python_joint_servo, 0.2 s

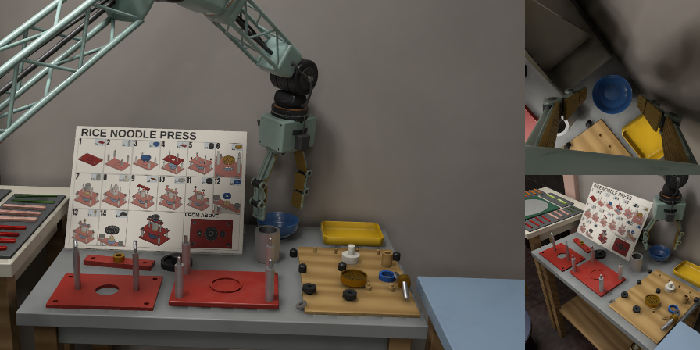R joints -25 53 71 6 55 91, 888 439 840, -3 8 -100, 94 35 0, 125. Torso joints 26. Camera 194 -965 1406, 40 87 -30, 91 -41 3
arm.servo_j([-0.442, 0.932, 1.242, 0.108, 0.962, 1.595])
arm.gripper.move(0.125)
torso.move(0.026)

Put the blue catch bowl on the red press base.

arm.servo_j([-0.443, 0.947, 1.250, 0.110, 0.940, 1.593])
